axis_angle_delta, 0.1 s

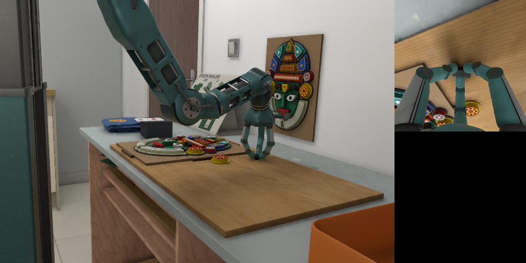R 540 211 32, 0 0 -100, -57 -82 0, 14, tips 0 -15 152, 14 8 152, -14 8 152. Base. Camera 67 -801 302, 25 95 -18, 97 -25 3

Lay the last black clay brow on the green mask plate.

position: 0.0 0.0 0.0; gripper: 0.0; thumb: 0.0 0.4 -0.2; index: -0.6 -0.3 -0.2; middle: 0.7 -0.4 -0.3
base: 0.0 0.0 0.0
